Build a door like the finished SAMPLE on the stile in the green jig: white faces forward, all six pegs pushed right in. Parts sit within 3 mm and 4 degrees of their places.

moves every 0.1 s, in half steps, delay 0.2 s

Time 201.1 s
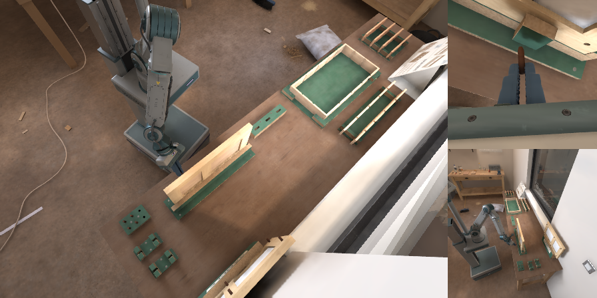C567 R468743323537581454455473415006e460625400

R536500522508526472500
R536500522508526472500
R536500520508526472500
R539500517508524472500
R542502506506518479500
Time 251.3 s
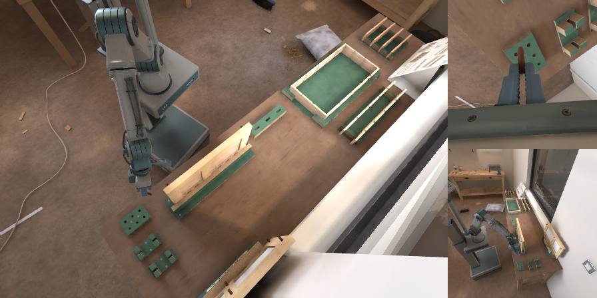C567 R438725299493591459524462411006e430621394

R544476540504526467500
R544476538503526470500
R545476536503526470500
R547476535502526468500
R545476534502526468500
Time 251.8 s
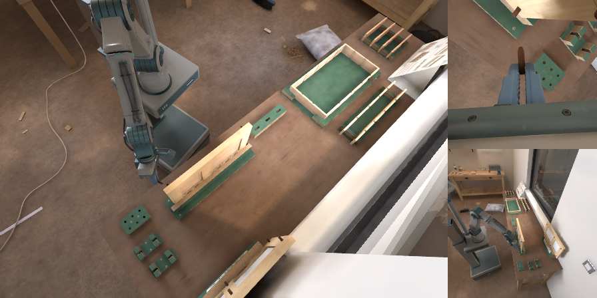C567 R449719309509592461492462408006e428616403

R547476535505526469500
R548476533505524469500
R550476532502524468500
R548476531502526468500
R550476532502526468500
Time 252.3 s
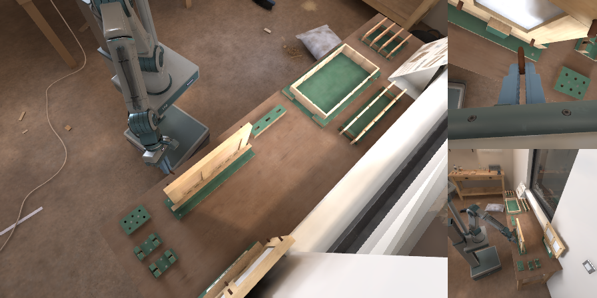C567 R461713317525588460462471412006e427613412

R550476530505524469500
R548476531505524469500
R548474531502526468500
R548474531502526468500
R550474530503524470500
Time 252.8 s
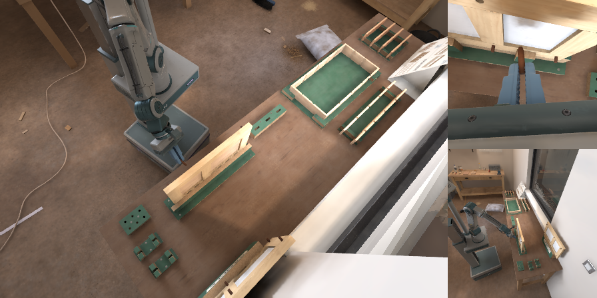C567 R473707325538581455437487423006e427610421

R548480518503520476500
R547492504501514483500
R538498494
R521500493501502496500
hold
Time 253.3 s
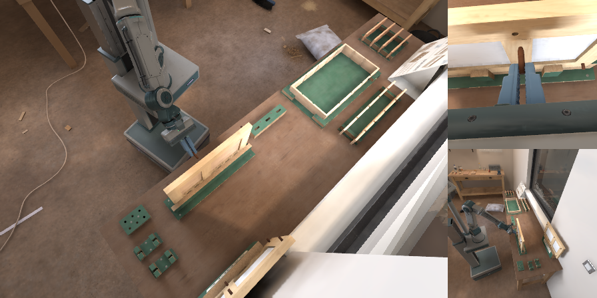C567 R484703329545574450425501434006e429609424

hold
hold
R504502494
R511502488499498503500
R515502482
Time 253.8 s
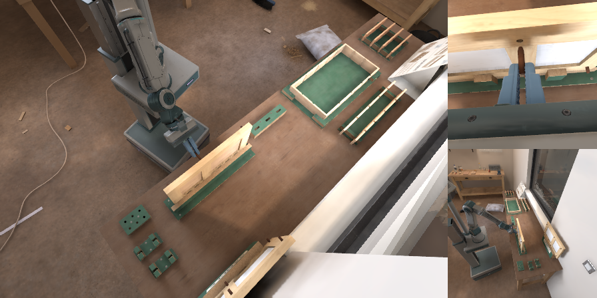C567 R485703328545574450425501434006e429610423

R517500480
R517498480
R520500477
R520498477
R517498482
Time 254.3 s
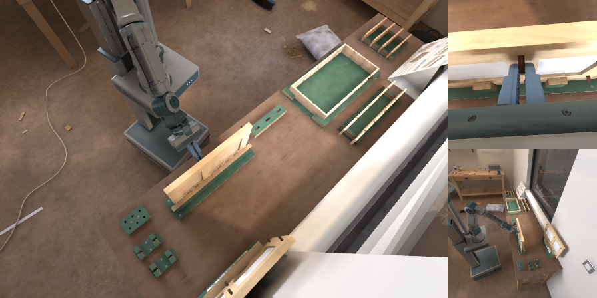C567 R489703323545574450426500433006e430611418

R513498487
R508500491
hold
hold
hold
